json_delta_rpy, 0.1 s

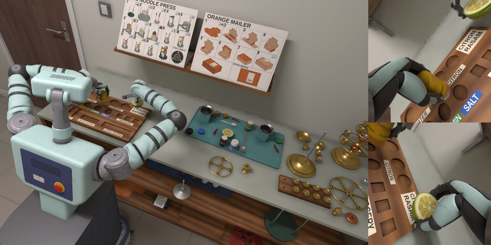R 605 -49 137, 0 0 -100, 87 50 0, 52, tips 13 7 105, 18 72 105, 4 71 105. L 570 151 137, 0 0 -100, -98 18 0, 32, tips 13 -16 104, 17 -61 105, 3 -61 106. Base. Camera -331 -590 1056, 69 18 -70, 34 -94 9

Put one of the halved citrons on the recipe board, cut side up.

{"right": {"position": {"x": 0.3, "y": -0.2, "z": -0.2}, "grip": 0.46}, "left": {"position": {"x": 0.3, "y": -0.2, "z": -0.2}, "grip": 0.22}, "base": {"forward": -1.6, "left": 16.5, "turn_left": 0.0}}
